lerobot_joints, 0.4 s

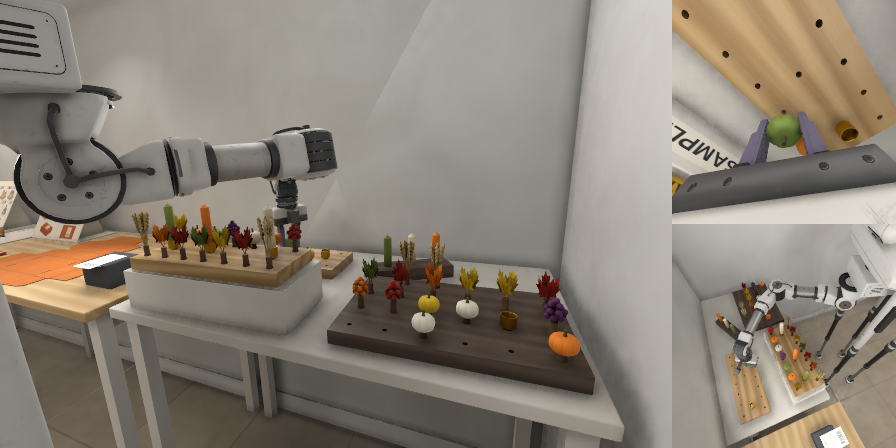R joints 19 92 -100 82 -86 81 -14, 786 218 86, -1 0 -100, 97 -24 -1, 39. Torso joints 675. Base. Camera 117 -538 382, 74 63 -23, 64 -77 -5
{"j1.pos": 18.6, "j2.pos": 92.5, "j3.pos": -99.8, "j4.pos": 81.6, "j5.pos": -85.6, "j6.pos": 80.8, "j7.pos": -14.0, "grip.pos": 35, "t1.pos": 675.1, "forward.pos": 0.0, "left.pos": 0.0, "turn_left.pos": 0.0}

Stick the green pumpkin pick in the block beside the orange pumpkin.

{"j1.pos": 19.0, "j2.pos": 92.1, "j3.pos": -100.1, "j4.pos": 82.1, "j5.pos": -86.0, "j6.pos": 80.4, "j7.pos": -13.8, "grip.pos": 31, "t1.pos": 675.1, "forward.pos": 0.0, "left.pos": -0.2, "turn_left.pos": 0.0}
